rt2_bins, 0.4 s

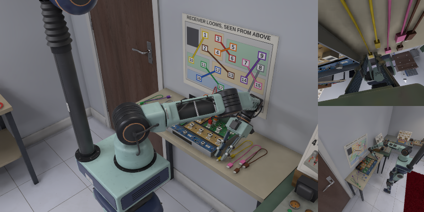R 470 -36 24, -71 4 -70, -6 -100 0, 24. Base. Camera -389 -675 991, 52 65 -55, 75 -66 -6

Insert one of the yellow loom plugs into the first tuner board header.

0 128 128 128 128 128 127 253 128 128 128
